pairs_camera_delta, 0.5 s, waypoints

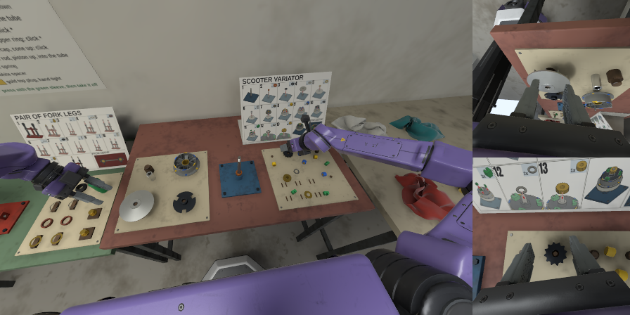R 238 -49 725, -18 6 98, 95 -25 19, 60. L -441 122 536, 57 55 61, 12 -79 60, 40. Base. Head -9 53. Camera 605, 0 -61 -79

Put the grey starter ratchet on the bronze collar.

R: position x=+4 y=+16 z=+21 rotation rx=-0.1 ry=+8.5 rz=+11.3 | L: position x=+0 y=+0 z=+0
